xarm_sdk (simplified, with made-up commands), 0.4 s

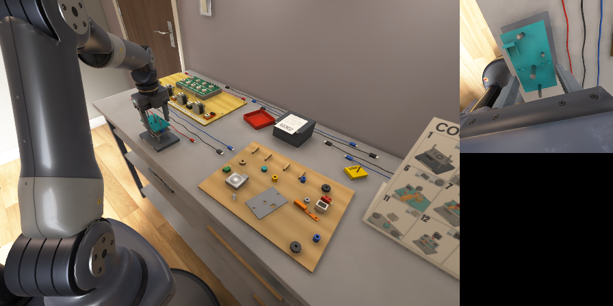R 469 299 94, 0 1 -100, 99 -14 0, 69. Base. Camera 99 -297 522, 60 44 -67, 59 -81 0
arm.set_servo_cartesian([468.5, 298.5, 93.6, -179.8, -0.4, 81.7])
arm.set_gripper_position(532)
base.move(0.0, 0.0, 0.0)

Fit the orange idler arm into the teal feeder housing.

arm.set_servo_cartesian([471.0, 238.5, 110.3, -179.9, -0.4, 81.3])
base.move(0.0, -0.1, 0.0)
